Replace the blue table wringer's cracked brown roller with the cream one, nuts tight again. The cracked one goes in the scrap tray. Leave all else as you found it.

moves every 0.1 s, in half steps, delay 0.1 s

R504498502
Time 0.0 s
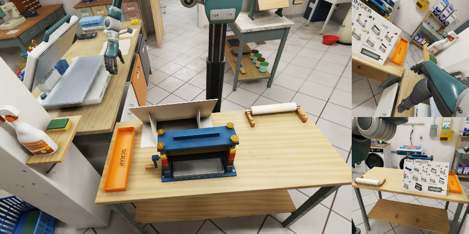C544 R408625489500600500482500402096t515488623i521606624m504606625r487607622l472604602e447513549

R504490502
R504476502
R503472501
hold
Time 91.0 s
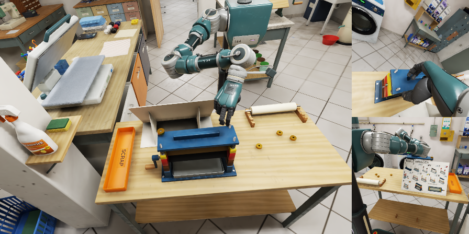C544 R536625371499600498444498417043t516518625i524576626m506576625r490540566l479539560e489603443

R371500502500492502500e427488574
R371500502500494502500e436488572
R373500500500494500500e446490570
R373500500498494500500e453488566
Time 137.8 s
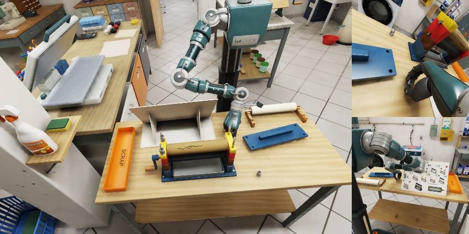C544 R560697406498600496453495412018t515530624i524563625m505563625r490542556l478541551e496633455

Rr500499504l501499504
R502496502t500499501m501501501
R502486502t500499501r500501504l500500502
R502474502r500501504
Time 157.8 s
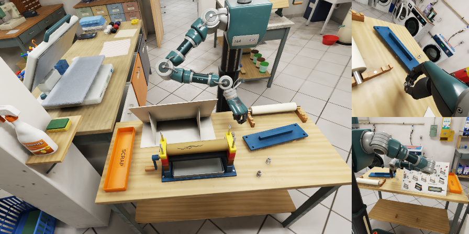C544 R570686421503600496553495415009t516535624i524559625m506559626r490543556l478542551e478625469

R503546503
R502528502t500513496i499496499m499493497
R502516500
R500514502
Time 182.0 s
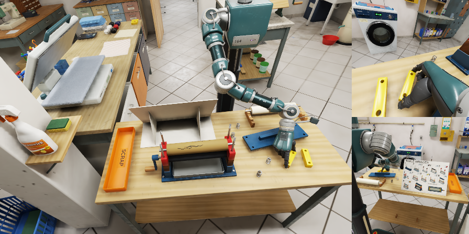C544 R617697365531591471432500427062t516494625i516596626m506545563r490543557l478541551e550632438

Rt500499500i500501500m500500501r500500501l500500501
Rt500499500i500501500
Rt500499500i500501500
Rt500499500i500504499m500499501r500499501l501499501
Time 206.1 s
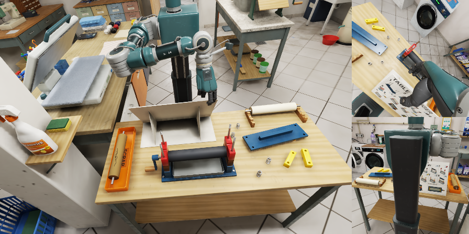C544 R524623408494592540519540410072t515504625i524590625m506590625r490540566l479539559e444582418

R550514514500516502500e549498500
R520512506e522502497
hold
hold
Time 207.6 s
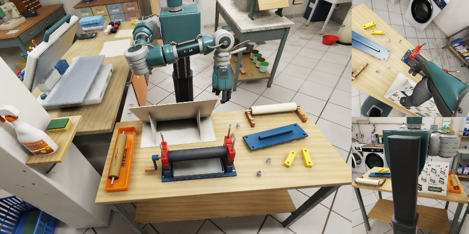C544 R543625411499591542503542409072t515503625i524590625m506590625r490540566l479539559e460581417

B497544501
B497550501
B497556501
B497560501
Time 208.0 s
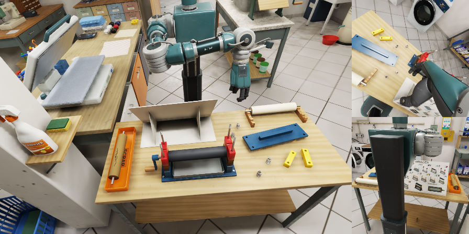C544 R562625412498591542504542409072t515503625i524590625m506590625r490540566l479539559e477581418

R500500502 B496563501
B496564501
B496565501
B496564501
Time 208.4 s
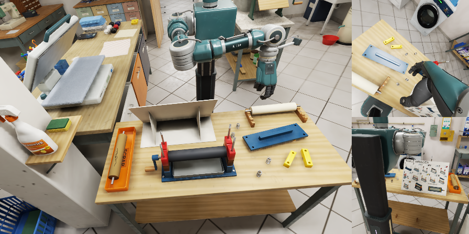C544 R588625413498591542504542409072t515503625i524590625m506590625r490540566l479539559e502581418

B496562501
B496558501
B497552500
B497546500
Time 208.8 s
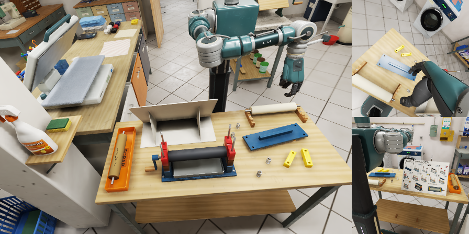C544 R613625414498591542504542409072t515503625i524590625m506590625r490540566l479539559e527581419

B498539500
B498531501
B499522501
B499513500
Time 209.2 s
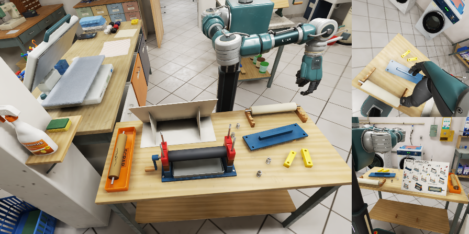C544 R629625414497591542504542409072t515503625i524590625m506590625r490540566l479539559e544581419

hold
hold
hold
hold
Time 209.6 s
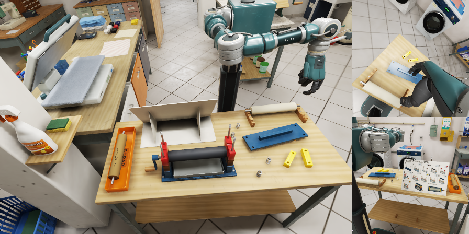C544 R630625414498591542504542409072t515503625i524590625m506590625r490540566l479539559e547581420

hold
hold
hold
hold
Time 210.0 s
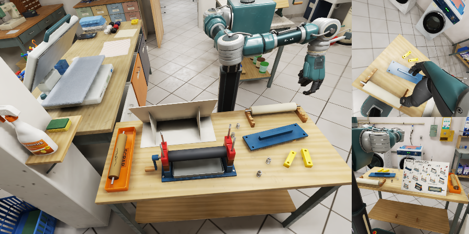C544 R630625414498591542504542409072t515503625i524590625m506590625r490540566l479539559e547581420

hold
R500502508
R499510516
R497538533
R493568546
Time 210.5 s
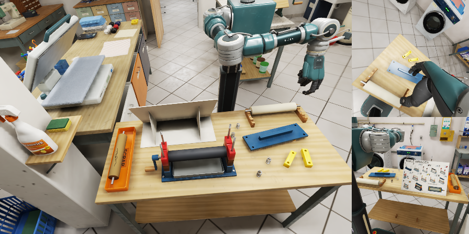C544 R630626416498591542504542409072t515503625i524590625m506590625r490540566l479539559e547581420

R492592559
R491600563
R491604565500502500500
R491602563e498556509
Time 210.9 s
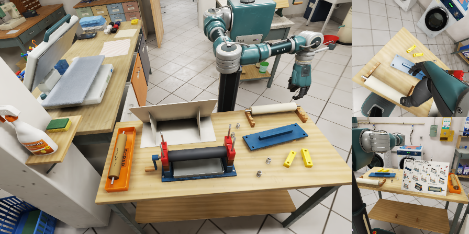C544 R629640424498591542504542409072t515504625i524590625m506590625r490540566l479539559e546591420

R492604561e500554510
R493602557e500556512
R495598544e501556514
R496588529e499550515
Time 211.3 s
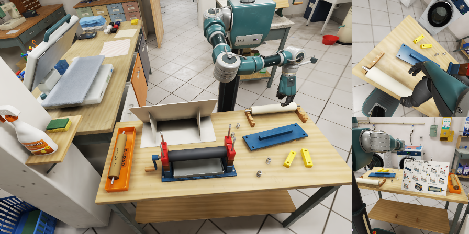C544 R627661436498591542503542409072t515504625i524590625m506590625r490540566l479539559e546603422

R499570515e500538512
R501550506e500526508
R500526502e499512504
Re496504501
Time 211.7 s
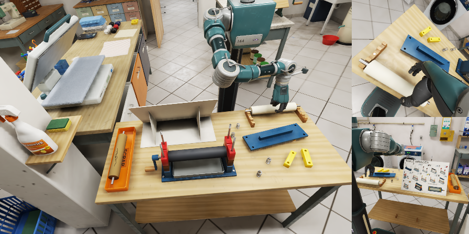C544 R626677441498591542503542409072t515504625i524590625m506590625r490540566l479539559e546611425

R500500502
hold
hold
R507518507
R513538512
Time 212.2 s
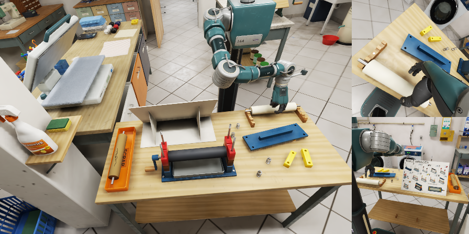C544 R626680441498591542503542409072t515504625i524590625m506590625r490540566l479539559e546612425

R512550520
R506548521e504540518
R502540520500500498500e496542519
R499528516t500502500i500496500m500497500e493536518
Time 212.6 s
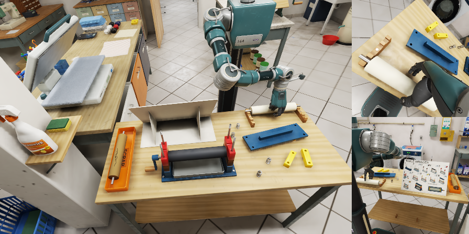C544 R628689445498591542503542409072t515504625i524590625m506590625r490540566l479539559e548618427

R500514508t500508500i500491500m500492500
Rt500511500i500487500m500488500
Rt500511500i500487500m500488500
Rt500510500i500495500m500490500
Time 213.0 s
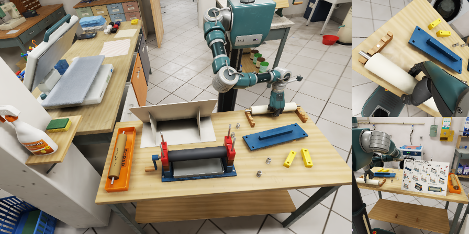C544 R628692446499591542503542409056t515510625i524581625m506582625r490540566l479539559e548622430

Rt500508500i500501500m500495500
Rt501512498i499493499m500494498r500500499l500500499
R501500504t502527493i498483497m500486495r500500497l500500498
R501498504t503539486i498477494m499479492l501500497
R500486502t503538487r500500497
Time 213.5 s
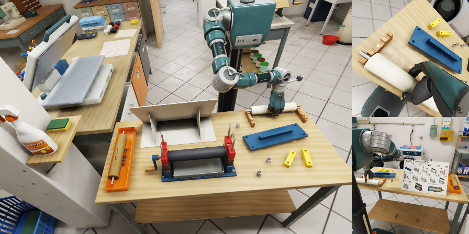C544 R628692446499591542503542409045t515517625i524577625m506577626r491540565l479539559e548622430

R502474502t504540486i498475494m499477492r499500497l501501497
R502460502
R500452502t504538487i497476494m500478493r500500497l500500498
R497436496t503534489i498480495m500481494l500500498
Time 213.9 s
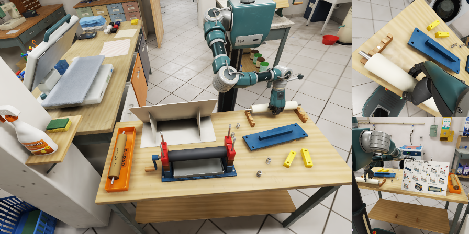C544 R628688446499591542503542409043t515518624i524576625m506576625r490540561l479540555e548621429

R492422491t502529492i498482496m500484495r500501497l500500498
R477410476498500500500t502524494i499485497m500485496l500501498e475450479
R457406460494500501500t502521495i498486497m499487496e454440477
R435408440492500500500t502520496r500501499l500501499e427436480
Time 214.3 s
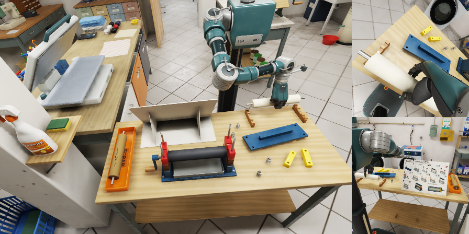C544 R626675444499591542503542409044t515517624i524576625m507576626r490541557l479540552e545615426

R422414430490500500500i498487498l500501499e412436488
R417418425490500500500t502526494i499484497m500485496r500501499e405436495
R419418425490500500500t502532491i499481496m500483494r499501499e407436503
R421418424490500500500t503535489i498480495m500481493e408440511
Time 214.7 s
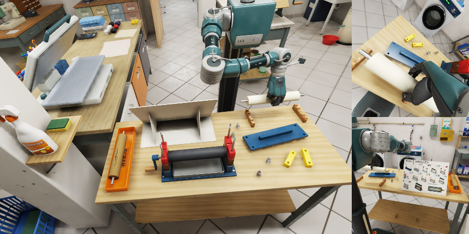C544 R611658431499594535503535406044t515517624i524576626m506576626r490542556l478541551e529602423

R421418424490500500500m499482494e412440518
R421418426490500502500t503534490r500501500
R420420427490500502500t503533491
R418424427488500500500t503531491i499482496m500483494
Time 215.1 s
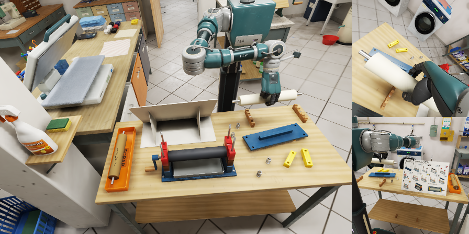C544 R594642415499596529503529404044t515517624i523575625m506575626r490543556l478542551e511590427

R414430428488500500500t502529492i499483496m500485495
R410438429490500500500t502526494i499484497m500486496
R404448432490500500500t502525494i498485497e432476547
R399460435490500500500t501524495i498486497m500487496e433486553
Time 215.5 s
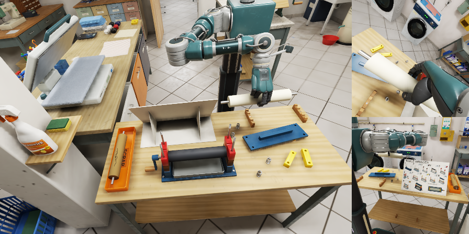C544 R577629400499598522504522402044t515517624i524575626m506575626r490543556l478542551e496584434

R395468438488500500500t501522495e434490557
R389478439488500500500t501523495e438502558
R384484440488502500500t502526494m499486496e445502558
R382494445490502500500t502530492i499483496m499484494e451506557
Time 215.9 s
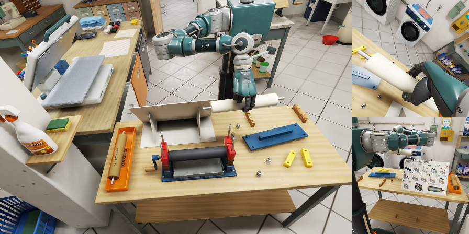C544 R555623386500599514504514401044t515516624i524575625m506575626r490543556l478542551e482582445

R380494445490500500500t503532491i499482496m499483494e456502554
R380494445490500500500
R380494445488500502500
R389494447488500500500
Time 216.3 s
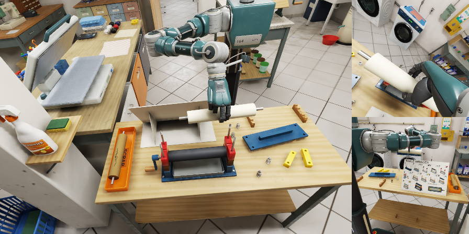C544 R530622374500600507504507400044t515516624i524575625m506575626r490543556l478542551e473583456

R400496453490500500500t502531492m500484495
R430500468t502530492i498484496m500485495
R459508482496500501500t502528493i498485497
R489504494t503527493m500486495
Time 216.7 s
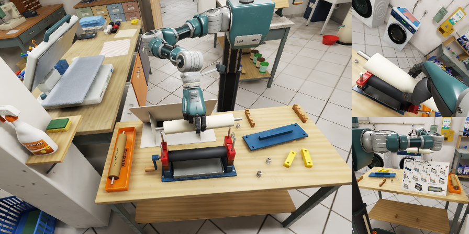C544 R509623364500600501503501400044t515516624i524575625m506575626r490543556l478542551e470584461

Rt503526494i498486497m500487496
R505492503
Rt502526494m499487496
hold
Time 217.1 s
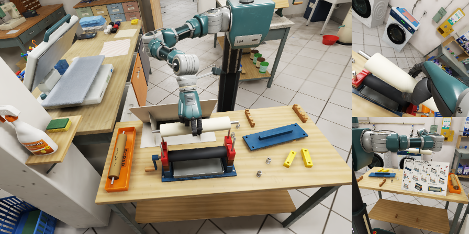C544 R507624363500600500504500400044t516516625i524575625m507575626r490543556l478542551e470585462

hold
Rt502528493i499485497m500486495
hold
R505492503
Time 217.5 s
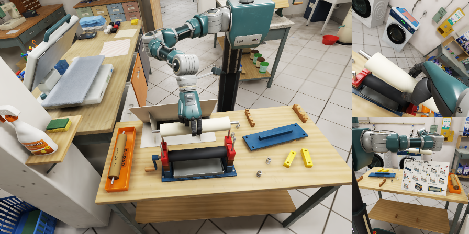C544 R507624363500600500504500400044t516516625i524575625m506575626r490543556l478542551e470585462

hold
hold
hold
R507514505499500504500
R509534504500500508500
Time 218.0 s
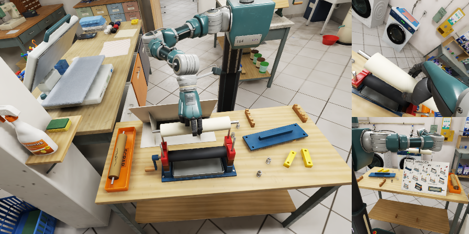C544 R507624363500600500504500400044t516516625i524575625m507575625r490543556l478542551e470585461

R511554504500500508500e505512493
R506560501499500506500e505514493
R505566503499500504500e502520500
R503564504499500504500e504522497
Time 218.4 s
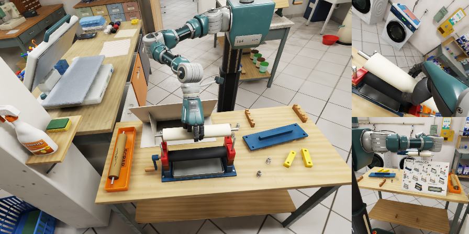C544 R508635363496600500504500400044t516516625i524575625m507575625r490543556l478542551e471587461

R503552504e504516497
R503540504
R503518504
R503504504
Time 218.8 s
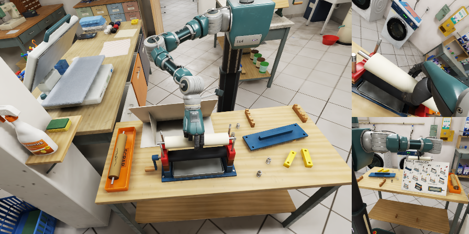C544 R508647363494600500503500400044t516516625i524575625m507575625r490543556l478542551e471591461

hold
R503492504500500502500
hold
R504494501
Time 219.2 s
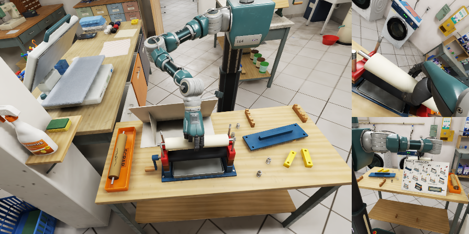C544 R508648363494600500503500400044t516516625i524575625m507575625r490543556l478542551e471591461

R502498502
R502506502
R502510502
R507508503
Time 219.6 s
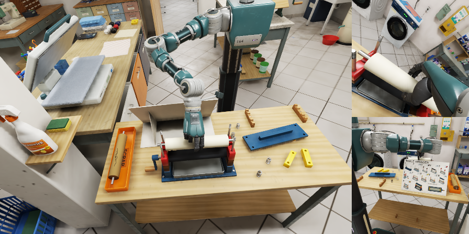C544 R508649363493600500503500400044t516516625i524575625m507575625r490543556l478542551e471592460

R509504502500500498500
R507506503499500494500
R503512504499500494500
R499518504501500494500
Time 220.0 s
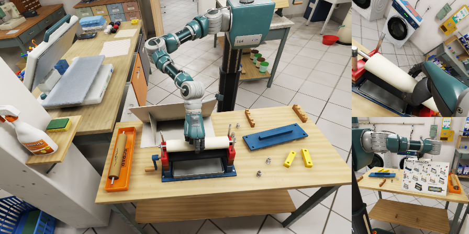C544 R509652362495600500504500400044t516516625i524575625m507575625r490543556l478542551e472593460

R498518502
R500516502500500498500
R504510501
hold
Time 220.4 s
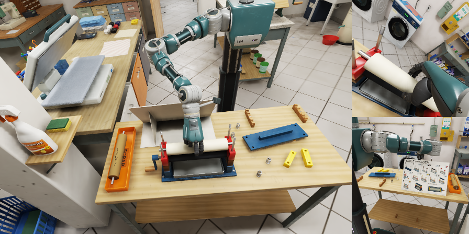C544 R508656362498600500503500400044t516516625i524575625m507575625r490543556l478542551e472595461

R503496504
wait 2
R503500504t501515498i499492499m499493498
Rt500499500i500499500m500499500
Ri500501500m500501500
Rt500499500i500502500m500502500
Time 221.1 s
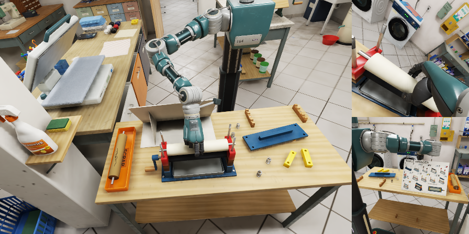C544 R509657362498600500504500400046t516515625i524575626m506575625r490543556l478542551e472595461

Rt500499500i500502500m500502500
Rt500498500i500502500m500502500
Rt500497500i500504500m500504500r500498503l500499503
Rt500499500i500503500m500503500r500499503
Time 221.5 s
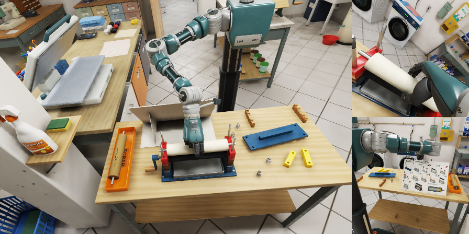C544 R509657363498600500504500400050t515513625i524578626m506578626r490543556l478542551e472595460

Rr500498506l501498504
Rt500501500r500500504l501499504
R502488502r500500504
R502470502i499500500r500500502l500500503
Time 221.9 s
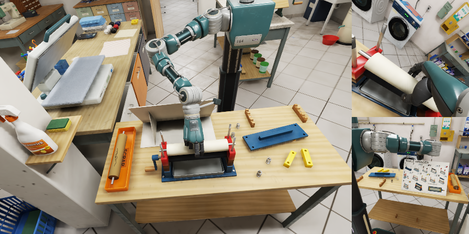C544 R509658363498600500504500400054t515512625i524581626m506581626r490541562l479539556e472595460

R502450502r500500502
R503440504r500500502l500500502
R502432502t500495500i500506500m500506500
R506428501t500489500i500511500m500511500r500499501l501500501
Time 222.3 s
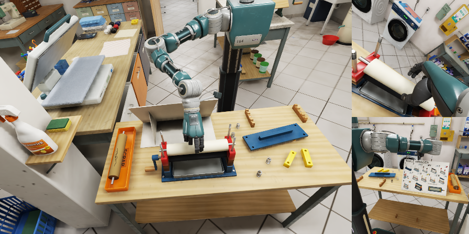C544 R509648363498600500504500400054t515512625i523581626m506581626r490541565l478539559e471593461

R517422494500502500500t500485500i500515500m500515500e504472489
R536420488500504498500t500483499i500514500m500517500e513472475
R563432479499510494500t500486498i500514498m500514499e524476460
R592456469496516491500
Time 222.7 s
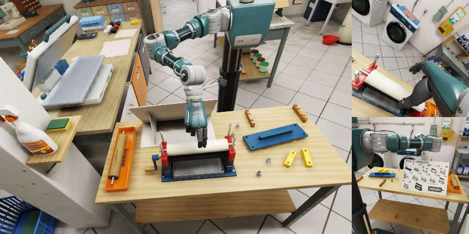C544 R513633361499600499502499400092t515493624i524600626m507601626r490540566l479539560e472588459

R612478460496520489500i500504499
R623492454496522489500
R626500456495522487500
R625508462493522487500e578510431
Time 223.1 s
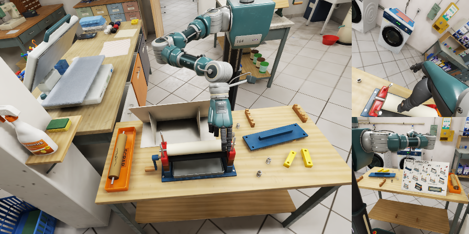C544 R535629352507600497487498401096t515488623i524606624m507606625r490540566l479539560e482587446

R621516473493522487500e577512439
R619524484493522487500e575516448
R615538495495522487500
R611548506495522487500
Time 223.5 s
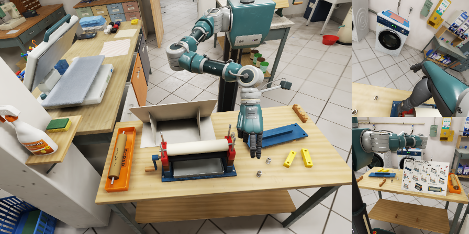C544 R557632346514599492474496404096t515488623i524606624m507606625r490540566l479539560e497589433

R606560519493522487500
R602570530493522487500
R600580539495522487500e566552484
R599584543495522487500e567556490
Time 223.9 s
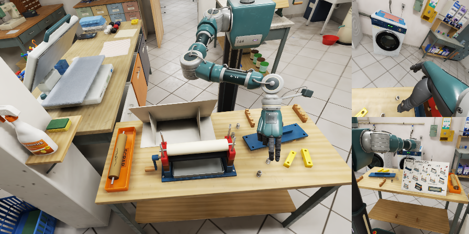C544 R581646349522596485457496410096t515488623i524606624m507606625r490540566l479539560e511598428

R597586545496522489500e573560495
R598590547495522487500e580566500
R597588545495522487500e585564505
R593590546495522487500e588564512
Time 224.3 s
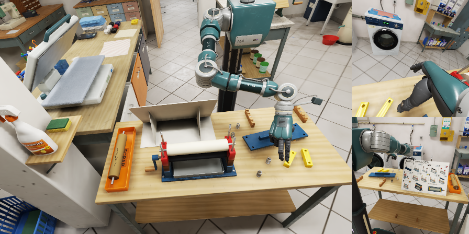C544 R601663358528594478443498418096t515488623i524606624m507606625r490540566l479539560e525610426

R582590540496520489500e583560518
R562592532496514493500e572554522
R539584519497508495500e553544522
R519568510e534530517
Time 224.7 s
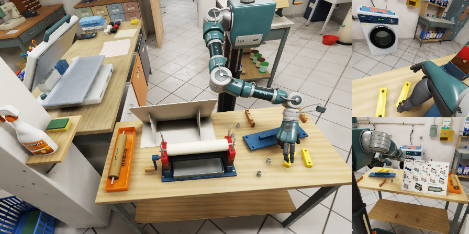C544 R616682365531591472434500425096t515488623i524606624m507606625r490540566l479539560e542622429

R505544505
R500520502
hold
R500498502
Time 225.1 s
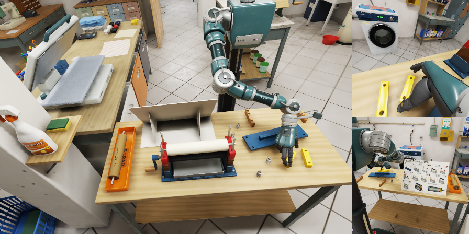C544 R617690365532591472433500426096t515488623i524606624m507606625r490540566l479539560e546627432

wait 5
Rm500499501
Ri497500500m499480499
Ri494500500m498456486
Ri493500499m499446462
Rm501462457
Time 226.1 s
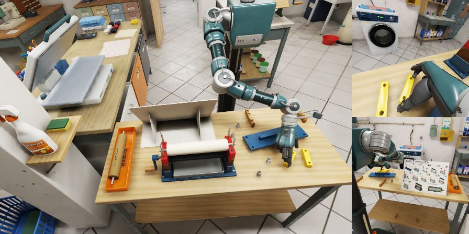C544 R617690365532591472433500426085t515488623i519606624m505570616r490540566l479539560e546627432

Rm501484470
Ri499500500
Rm500499494
Rm500500496
